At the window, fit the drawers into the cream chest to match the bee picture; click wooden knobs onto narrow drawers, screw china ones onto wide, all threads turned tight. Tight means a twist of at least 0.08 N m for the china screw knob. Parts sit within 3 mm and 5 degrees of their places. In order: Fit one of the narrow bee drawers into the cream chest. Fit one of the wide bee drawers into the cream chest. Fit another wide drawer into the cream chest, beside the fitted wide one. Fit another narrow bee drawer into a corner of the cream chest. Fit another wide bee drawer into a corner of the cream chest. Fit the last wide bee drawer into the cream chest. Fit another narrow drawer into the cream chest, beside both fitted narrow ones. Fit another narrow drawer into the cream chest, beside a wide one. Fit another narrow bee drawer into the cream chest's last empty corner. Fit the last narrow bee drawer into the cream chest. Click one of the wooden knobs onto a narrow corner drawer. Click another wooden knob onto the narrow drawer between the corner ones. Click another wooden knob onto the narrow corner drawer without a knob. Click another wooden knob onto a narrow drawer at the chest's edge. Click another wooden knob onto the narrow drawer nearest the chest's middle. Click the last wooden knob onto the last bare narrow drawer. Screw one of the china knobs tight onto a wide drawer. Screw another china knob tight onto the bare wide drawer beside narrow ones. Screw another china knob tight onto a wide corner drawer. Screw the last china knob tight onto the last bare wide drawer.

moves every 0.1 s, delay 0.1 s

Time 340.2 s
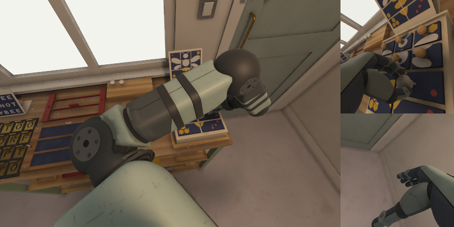C558 R625589234500600500573500569081t513490603i518589604m503590605r489590602e554507230 L546646347501600500580500440023t513479604i520444605m505444606r492463547e527550305 E547558

hold
Lm500505498r500501501
L498499500
hold
L498500500
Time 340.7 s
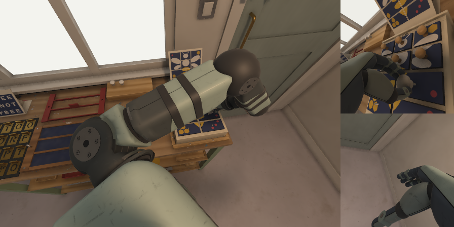C558 R625589233500600500573500569081t513490603i518589604m503590605r489590602e554507230 L546646347501600500580500440023t513479604i519444605m505444606r492464547e527550306 E547558

L497502501500500501500
L496504501
L497505501
L498504501
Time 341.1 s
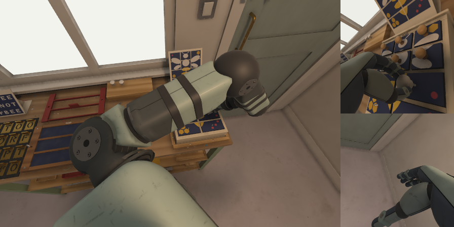C558 R625589233500600500573500569081t513490603i518589604m503590605r489590602e554507230 L545648348500600500580500440023t513479604i519444605m505443606r492464548e527551306 E547558

L498503500
L498503499
L498504499
L499504500
